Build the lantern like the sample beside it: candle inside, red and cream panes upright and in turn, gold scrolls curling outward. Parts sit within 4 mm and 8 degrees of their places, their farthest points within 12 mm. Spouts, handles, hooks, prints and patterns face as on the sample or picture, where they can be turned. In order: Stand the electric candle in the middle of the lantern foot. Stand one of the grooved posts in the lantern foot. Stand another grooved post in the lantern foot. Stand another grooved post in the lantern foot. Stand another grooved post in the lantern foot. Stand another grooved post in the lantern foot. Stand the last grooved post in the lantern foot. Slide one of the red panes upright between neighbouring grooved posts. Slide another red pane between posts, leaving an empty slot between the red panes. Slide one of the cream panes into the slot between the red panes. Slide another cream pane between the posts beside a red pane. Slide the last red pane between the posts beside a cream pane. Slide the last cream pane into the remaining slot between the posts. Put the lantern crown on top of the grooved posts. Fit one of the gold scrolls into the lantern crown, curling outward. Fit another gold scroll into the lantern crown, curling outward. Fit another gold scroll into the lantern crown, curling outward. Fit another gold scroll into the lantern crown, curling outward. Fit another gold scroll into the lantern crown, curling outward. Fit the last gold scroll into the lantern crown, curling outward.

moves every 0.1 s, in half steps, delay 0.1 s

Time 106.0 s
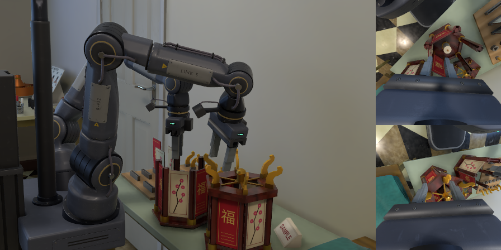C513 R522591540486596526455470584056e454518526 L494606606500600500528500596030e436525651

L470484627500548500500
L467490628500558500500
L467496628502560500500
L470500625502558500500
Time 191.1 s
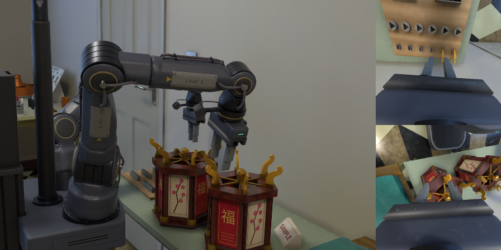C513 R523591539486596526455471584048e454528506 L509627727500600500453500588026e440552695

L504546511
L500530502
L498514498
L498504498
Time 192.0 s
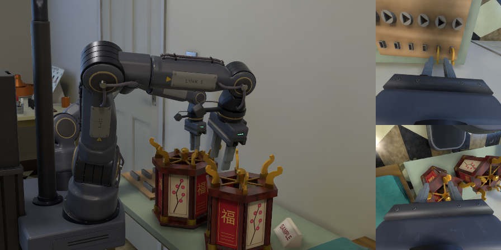C513 R522591539486596526455471584048e454528506 L511639732500600500453500589026e443560698

L498550500
L498552500500498500500
L498542500
L498526500
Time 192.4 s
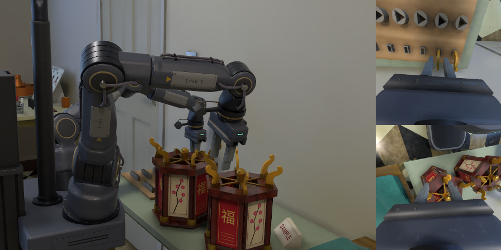C513 R522591539486596526455471584048e454528506 L511648732500600500453500588026e444564699

L498514500
L498504500
L498498500
hold
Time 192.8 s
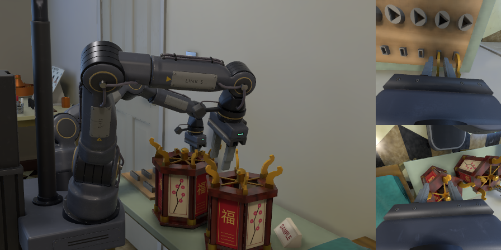C513 R522591539486596526455471584048e454528506 L511652732500600500453500588026e445566699

L498498500500500500474
L498498500
hold
hold
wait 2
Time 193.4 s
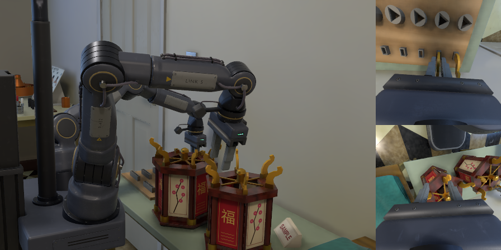C513 R522591539486596526455471584048e454528506 L511652732500600500453500588006e445566699

hold
hold
L498474498
L500448490
L500428462
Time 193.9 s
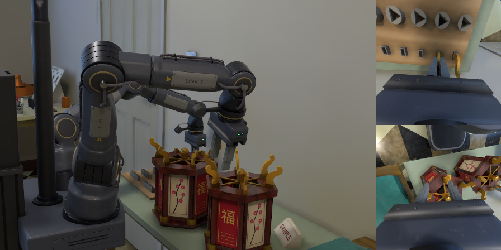C513 R523591539486596526455471584048e454528506 L511650732500600500453500588006e445565699

L501416431500498500500
L503412405500494500500
L503418393500490500500
L504422387500488502500e485442457
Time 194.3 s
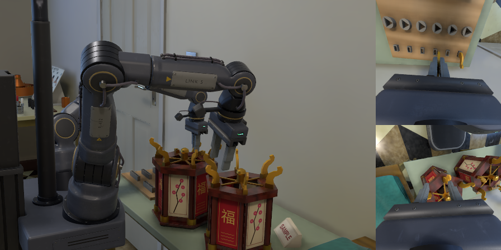C513 R522591539486596526455471584048e454528506 L512634719500600501451500587006e441551693

L504428387498486502500
L504432385498482500500
L502434383500482500500
L503436381500482500500
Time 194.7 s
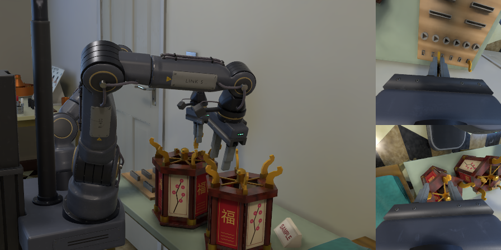C513 R522591539486596526455471584048e454528506 L513618694500600500441500581006e438539682

L505438381498482500500
L505440381498482500500
L503442379500484500500
L503444379500488500500
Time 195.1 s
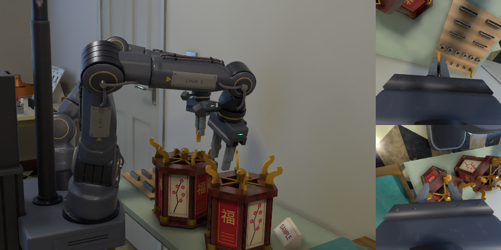C513 R522591539486596526455471584048e454528506 L514604668500600500431500572006e437531671

L503448377498492500500
L504462385498494500500
L502478399
L501506427
